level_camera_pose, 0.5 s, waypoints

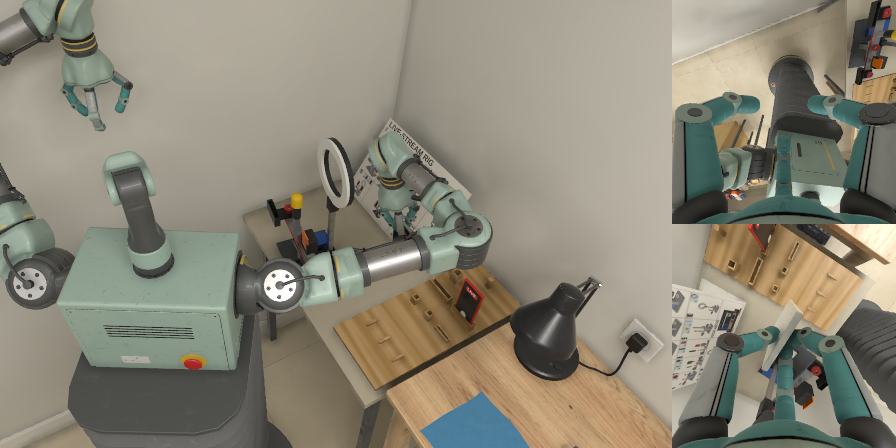R 222 992 920, 25 97 -6, -85 19 -50, 4, tips 0 -14 146, 7 5 144, -5 5 145. L -444 689 918, 0 100 -1, 72 1 69, 59, tips 0 38 139, 32 -19 139, -32 -19 139. Base. Camera 1340, 4 73 68, 100 -6 0
R556748480525597494415519450004t500500500i500500500m500500500 L389672480500600499572501569059t500500500i500500500m500500500 B500500500

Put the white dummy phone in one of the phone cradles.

R503748467524597492414518453000t500511494i490493494m512490491
